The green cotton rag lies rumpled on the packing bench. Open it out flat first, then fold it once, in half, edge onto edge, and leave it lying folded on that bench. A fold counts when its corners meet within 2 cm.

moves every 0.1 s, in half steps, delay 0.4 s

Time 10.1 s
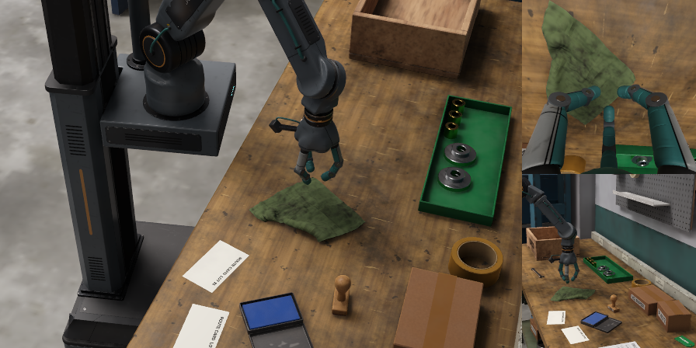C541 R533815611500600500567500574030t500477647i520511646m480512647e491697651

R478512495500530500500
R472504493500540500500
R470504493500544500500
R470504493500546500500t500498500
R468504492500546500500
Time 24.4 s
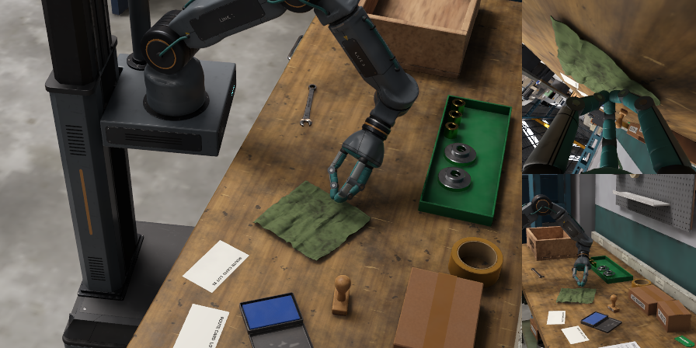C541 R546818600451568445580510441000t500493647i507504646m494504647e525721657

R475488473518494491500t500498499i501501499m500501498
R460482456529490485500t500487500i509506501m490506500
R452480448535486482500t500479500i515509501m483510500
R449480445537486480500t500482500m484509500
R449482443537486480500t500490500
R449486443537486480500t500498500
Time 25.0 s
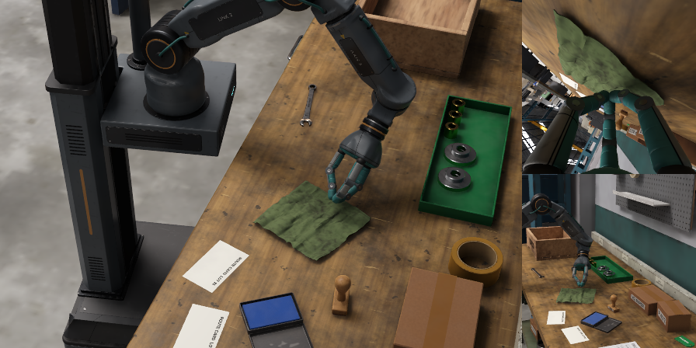C541 R544818598453572448581512443000t500493647i507504646m494505647e522718655

R449488443537484478500m498500500
R449494445535484476500
R450498448533482476500m500499500
R452504448533482476500t500501500m501499500
R454508450531482473500
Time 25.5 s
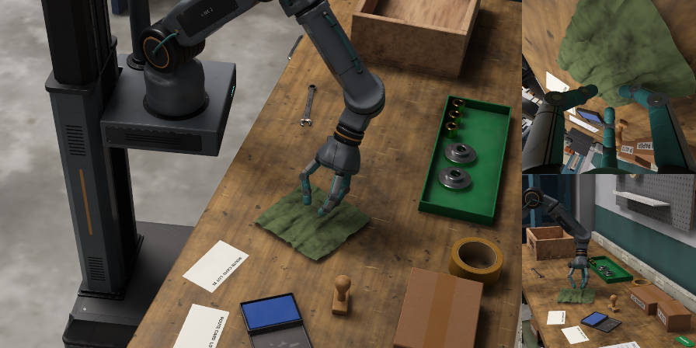C541 R534815587469589466588514455037t500473647i522513647m477514647e506709646

R458514454531482475500
R464518462527484477500
R475532473519488485500
R483546485
R492550494
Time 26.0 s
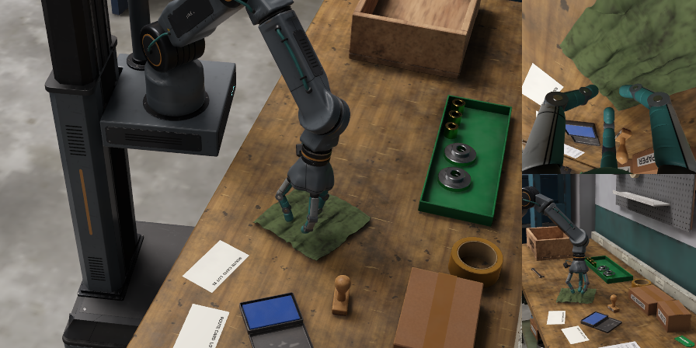C541 R524815576489599488595507469036t500474647i522513647m477513647e493707634

R496542500
R500526500
hold
hold
hold
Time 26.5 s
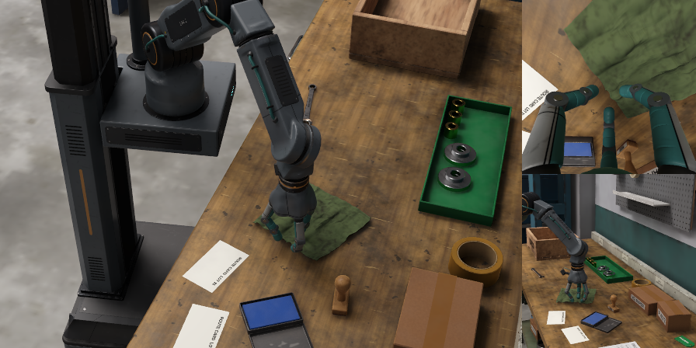C541 R519823571500600500597500477036t500474647i522513647m478513646e488713625

R500494502
R502488504i501500500
R504488506
R506492508
R506502506
R504510504
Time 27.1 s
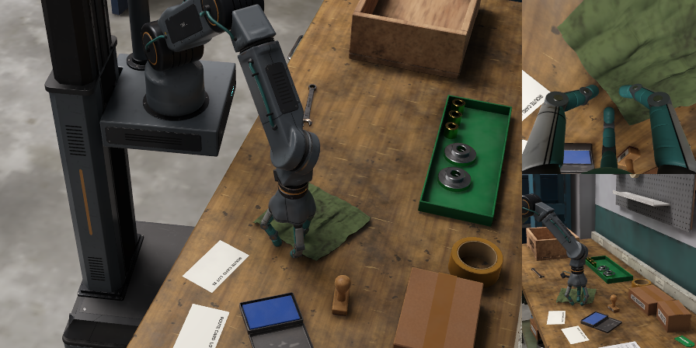C541 R519826571500600500597500477036t500474647i522513647m478513646e489714624

R502510502
R500506502
hold
Rt500506499i496498500m504498500
Rt500506500
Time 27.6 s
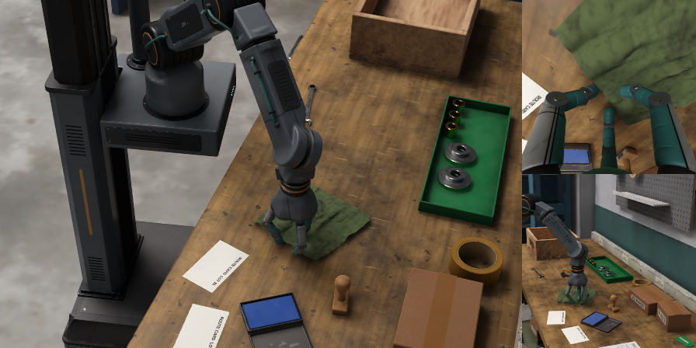C541 R520826572500600500597500477036t500474647i523513646m478513646e489714625

Rm504498500
Rt500505500i497498501m504498500
Rt500505500i497498501m504497500
Rt500505500i497498501m504497500
Rt500505500i496498500m504497500
Rt500505500i496498500m504498500
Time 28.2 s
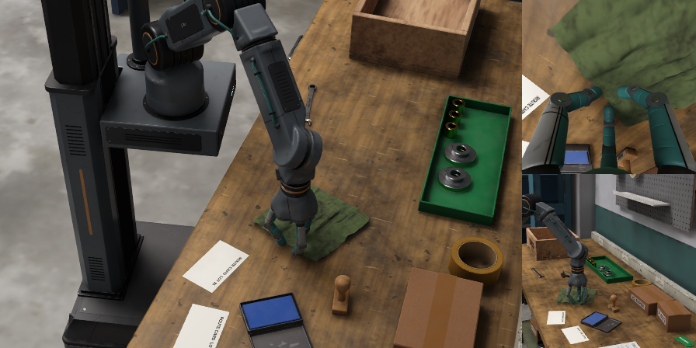C541 R520826572500600500597500477027t500479647i519511646m481511646e489714624

Rt500505500i496498500m504498500
Rt500505500i497498500m504498500
Rt500505500i497498501m504498500
Rt500505500i497498501m504498500
Rt500505500i496498500m504497500
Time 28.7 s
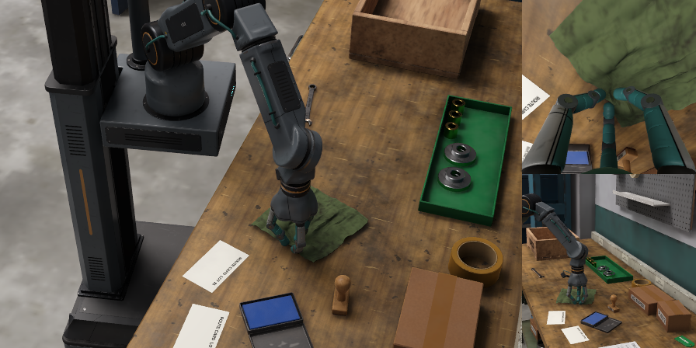C541 R520826572500600500597500477014t500487647i514508646m486508647e489714624

Rt500506500i496498500m505497500
Rt500507499i499500499m505497499
Rt500502499i499499499m506496499
Rt500505497i496497498m505496497
Rt500508496i491494496m509494495
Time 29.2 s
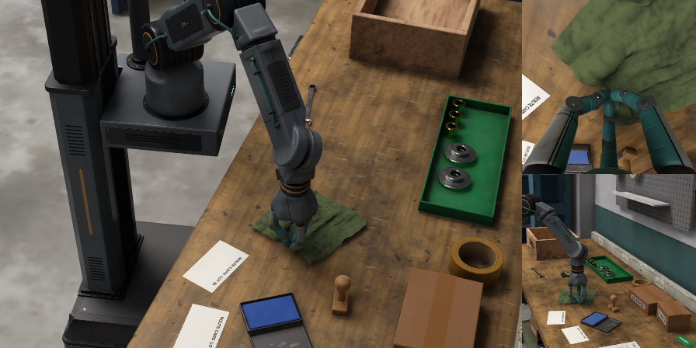C541 R520826572500600500597500477004t500492647i510506647m491506647e489714625

Rt500512494i487492493m512492492
Rt500513493i486492492m514491491
R502498504496500504500
R504484506487500511500
R506466508479500519500
R508450508473500525500
R508448508473500525500
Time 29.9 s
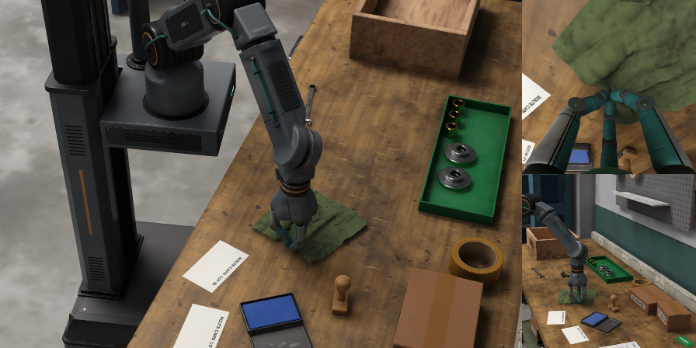C541 R520826572500600500597500477002t500493648i509506647m492505648e489714625

R508452508475500523500
R506466506481500519500
R504478502487500511500
hold
hold
